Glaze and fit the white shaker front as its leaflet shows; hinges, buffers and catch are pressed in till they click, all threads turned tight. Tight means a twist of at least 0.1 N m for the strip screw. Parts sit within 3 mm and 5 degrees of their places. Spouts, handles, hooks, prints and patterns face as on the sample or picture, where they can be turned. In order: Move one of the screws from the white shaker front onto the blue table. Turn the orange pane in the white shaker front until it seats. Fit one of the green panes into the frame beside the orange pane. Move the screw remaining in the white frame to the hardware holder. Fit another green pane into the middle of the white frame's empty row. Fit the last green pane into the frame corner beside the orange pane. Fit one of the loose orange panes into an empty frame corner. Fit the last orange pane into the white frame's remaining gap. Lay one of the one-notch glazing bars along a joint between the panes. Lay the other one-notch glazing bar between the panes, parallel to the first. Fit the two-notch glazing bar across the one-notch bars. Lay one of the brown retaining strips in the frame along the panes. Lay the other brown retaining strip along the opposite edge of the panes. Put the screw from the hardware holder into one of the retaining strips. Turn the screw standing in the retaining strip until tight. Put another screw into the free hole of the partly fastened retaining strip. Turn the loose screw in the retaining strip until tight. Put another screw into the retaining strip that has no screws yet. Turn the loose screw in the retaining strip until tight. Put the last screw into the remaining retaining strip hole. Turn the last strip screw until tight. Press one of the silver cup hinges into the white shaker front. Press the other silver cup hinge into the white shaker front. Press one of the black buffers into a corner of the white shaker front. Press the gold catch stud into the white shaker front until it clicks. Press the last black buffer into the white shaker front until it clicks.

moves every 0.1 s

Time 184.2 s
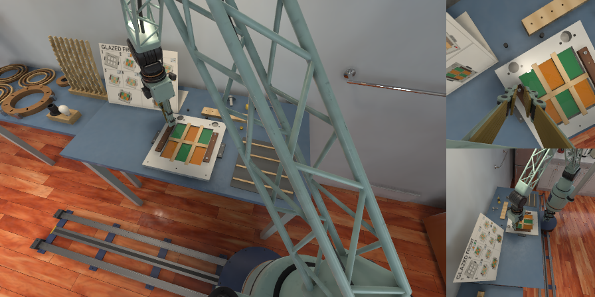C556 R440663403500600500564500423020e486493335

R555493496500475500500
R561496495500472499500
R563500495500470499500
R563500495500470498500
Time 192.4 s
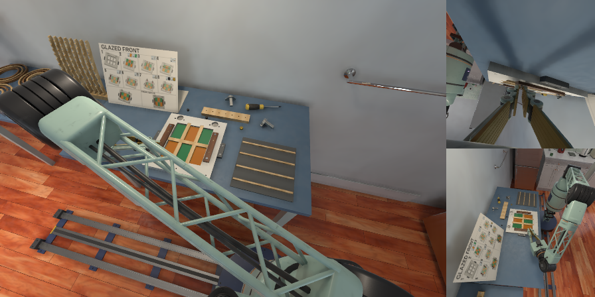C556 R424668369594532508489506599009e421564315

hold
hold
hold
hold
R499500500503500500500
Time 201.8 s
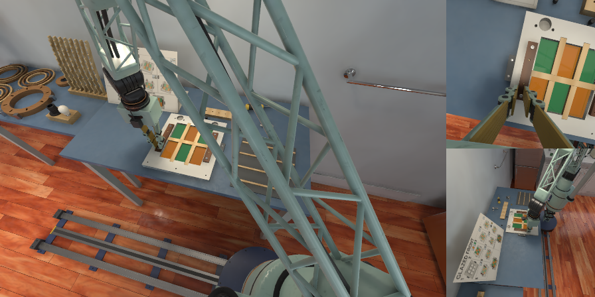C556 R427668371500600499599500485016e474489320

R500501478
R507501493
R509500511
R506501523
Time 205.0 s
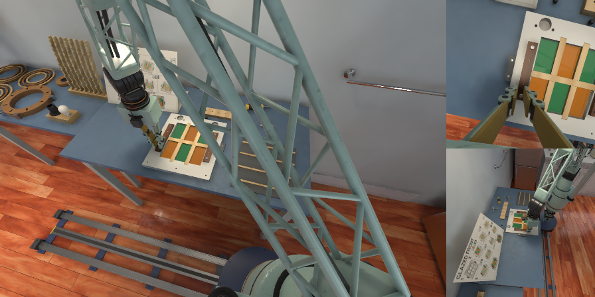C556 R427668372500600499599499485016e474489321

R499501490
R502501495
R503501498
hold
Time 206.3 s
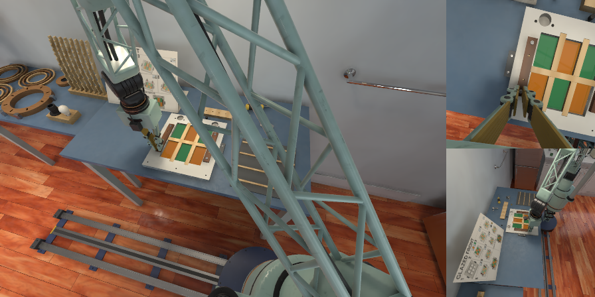C556 R427669370500600500599500485009e474488319

R500501500500526500500
R500500500500537500500
R500501500500540500500
R500501500500541500500
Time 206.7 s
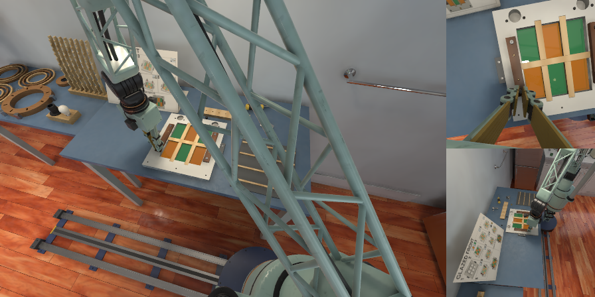C556 R427669370500600500581500441009e474488319

R500500500500541500500
R500500500500540501500
R500500500500540501500
R500500500500532500500
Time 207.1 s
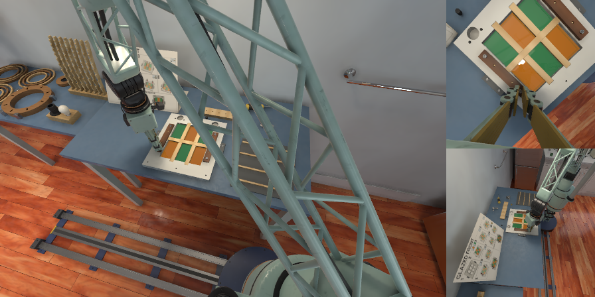C556 R428669369500600500539500408009e475488319

R500500500500515499500
hold
hold
R500500500500514501500
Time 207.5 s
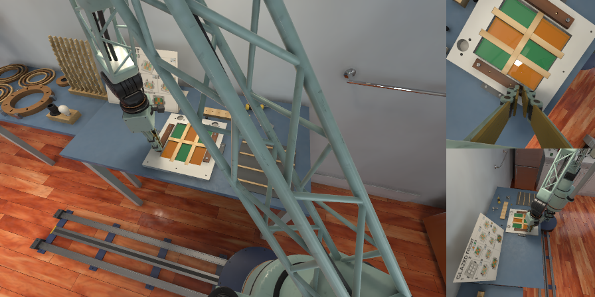C556 R428669369500600500519500402009e474488319

R500500500500529500500
R500501500500535500500
R500501500500535500500
R500500501500534500500
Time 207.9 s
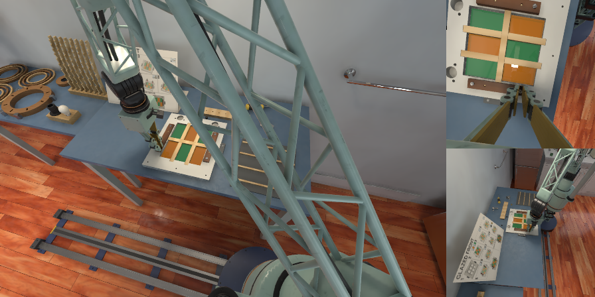C556 R428669369500600500478500402009e474488319

R500500501500532500500
R499500501500520500500
hold
hold
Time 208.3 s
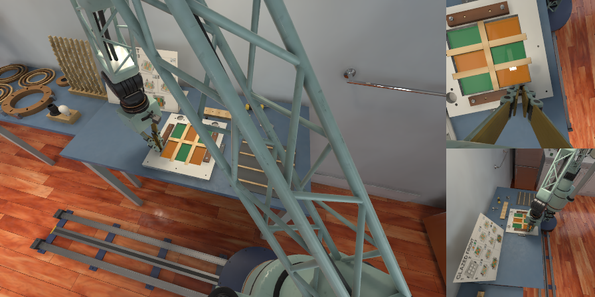C556 R428669369500600500444500417009e474488319

R500500501500500500511
hold
hold
R500501500
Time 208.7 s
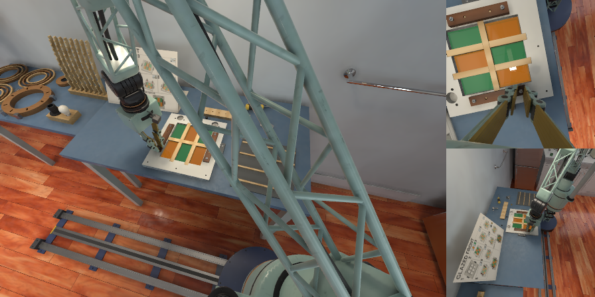C556 R428668370500600500444500417019e474488319

R500500500
R500493501500497500500
R501486504500493500500
R503488511500483500500
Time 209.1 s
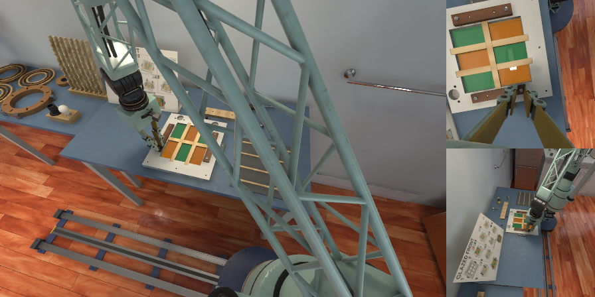C556 R428666370500600500447500415020e476486318

R504496518500473500500
R505502522500467500500
R506501522500465500500
R506500523500464500500
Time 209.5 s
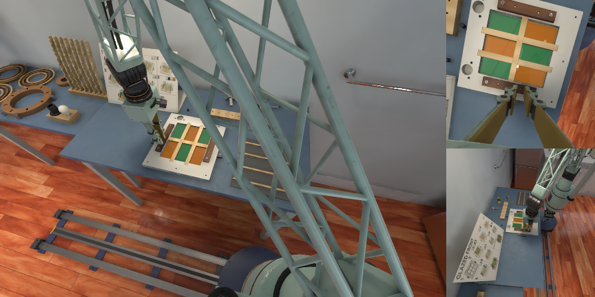C556 R430665379500600500492500400020e478488323

R506500524500463500500
R506500523501463500500
R506500523501464500500
R506500523501464500500
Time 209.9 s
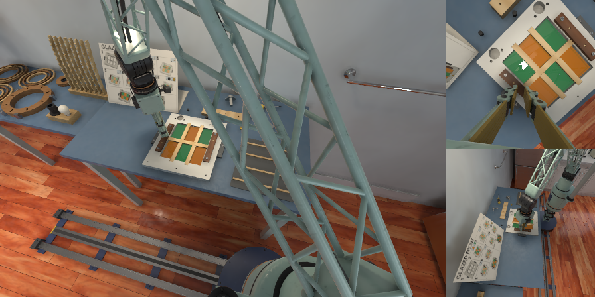C556 R432664389500600500546499411020e481491328

R505500523501464500500
R505500523501464500500
R506501522501465500500
R505502520501468500500
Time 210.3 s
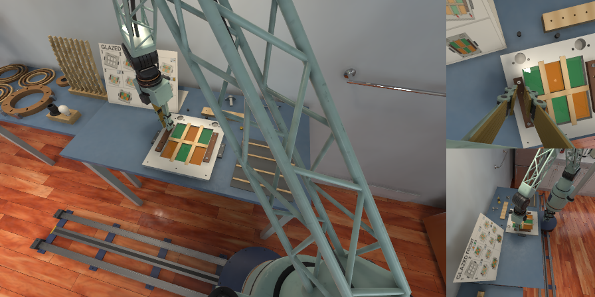C556 R435665399500600500586500448020e483495333

R504503516501474500500
R502508510501486500500
R501513503500496500500
R500510500
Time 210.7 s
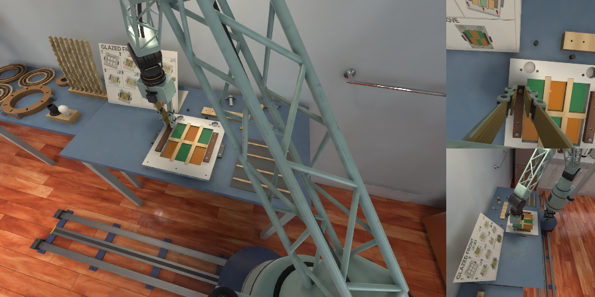C556 R436667404500600500596500471020e483498337

R500503500501500500500
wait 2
R500501500500500500490
R500501500500500500490
R500501500500500500490
hold
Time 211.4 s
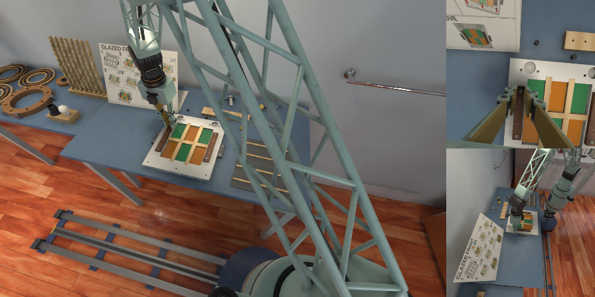C556 R436668404500600500596500471020e482498337

hold
hold
R500501500500500500484
hold
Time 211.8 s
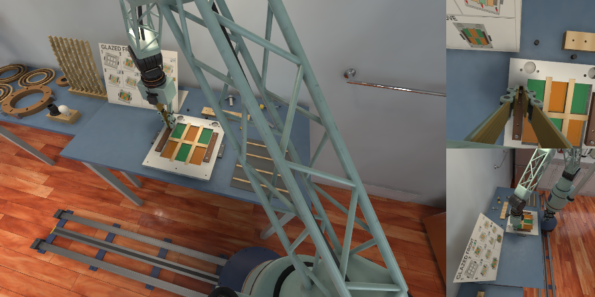C556 R436669404500600500596500471010e482498337

hold
hold
R500500500500503500500
R500500500500517500500
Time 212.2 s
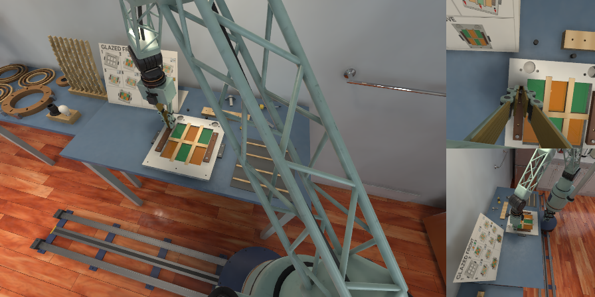C556 R436669404500600500595500470009e482498337

R500500500500533500500
R500500500500540500500
R500500500500540501500
R500500500500540501500
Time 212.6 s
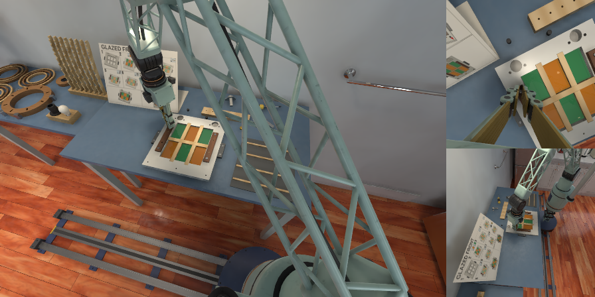C556 R436669404500600500566500425009e483498337

R500500500500541500500
R499500500500541499500
R499501500500537500500
R499500500500523501500
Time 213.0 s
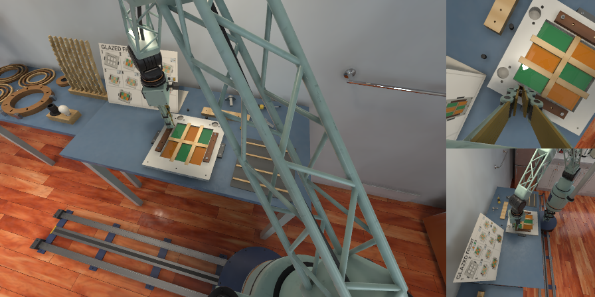C556 R436669404501600500513500401009e482498337

R500500500500508501500
hold
hold
R500500500500515500500
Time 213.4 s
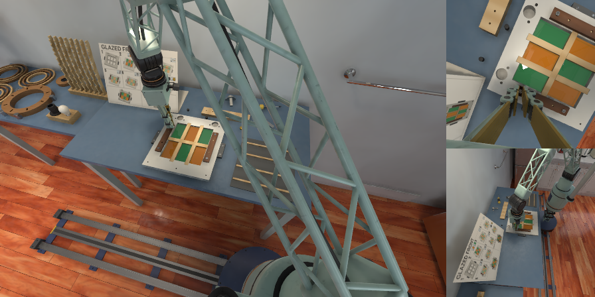C556 R436669403500600500503500400010e483498337

R500500500500529500500
R500501500500534500500
R500500500500535500500
R500500500500535500500
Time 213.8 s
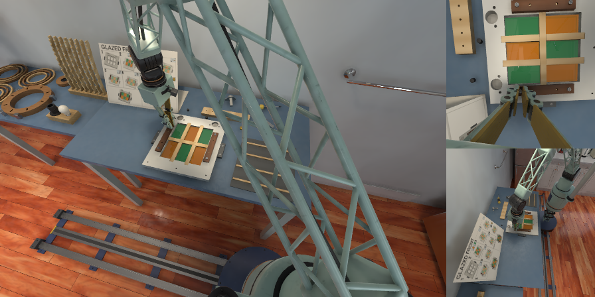C556 R436669403500600500453500412009e483498337

R500500500500532500500
R500500500500520500500
hold
hold
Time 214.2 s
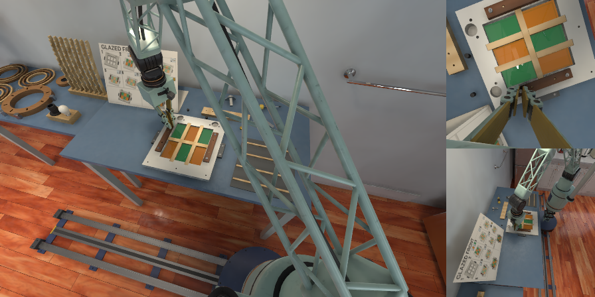C556 R436669403500600500433500425009e483498337

hold
R500500500500500500529
hold
hold
hold
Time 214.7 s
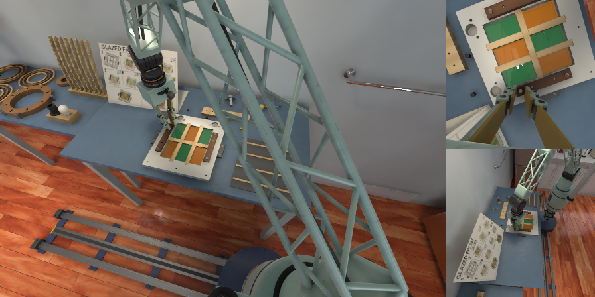C556 R436668403500600500433500425031e483498337

hold
R500502500
R500496500
R501487501
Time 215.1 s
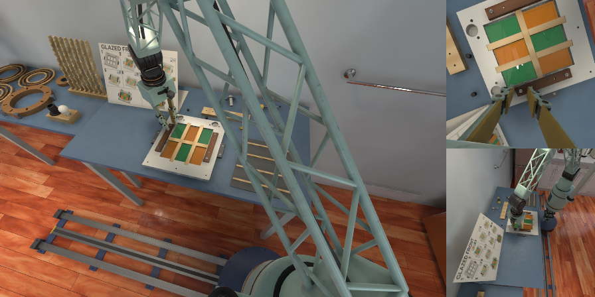C556 R436668403500600500433500425038e483498337

R510482505499493498500
R524487513497481496500
R536495521496471493500
R542499524496467492500
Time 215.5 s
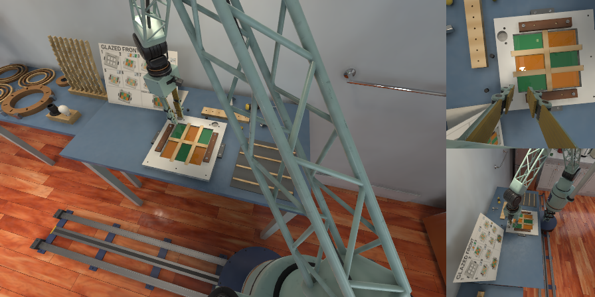C556 R447662410507600497460500408038e487497339

R544500524497465490500
R545501525498465489500
R544501525500465489500
R544500525502465489500
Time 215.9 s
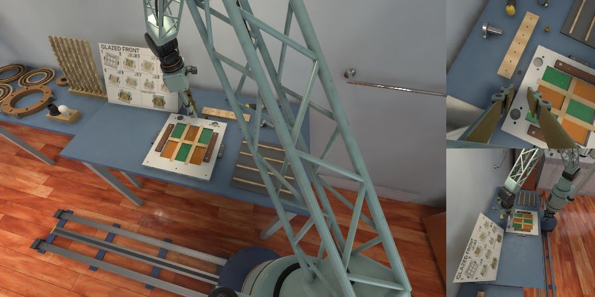C556 R466663420521598502511499401038e491499344

R545499525504465489500
R544499525505465489500
R543499525506465490500
R543499525507465491500
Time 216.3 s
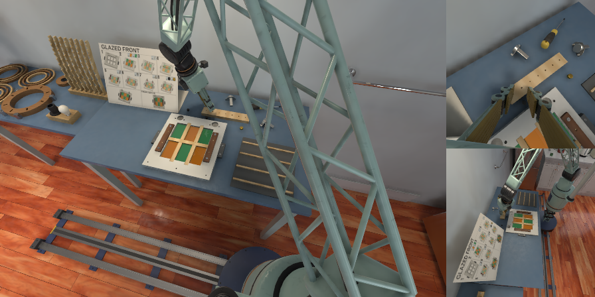C556 R486662431528594521559500419038e497496344

R541499523507467492500
R535499520507471493500
R529500517507475495500
R525500515506479496500
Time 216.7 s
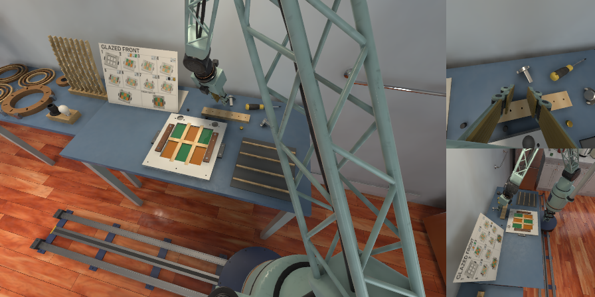C556 R499662439523590538585500447038e507491344

R521499512505483497500
R518500510504485498500
R516500509504487499500
R515500508504488499500
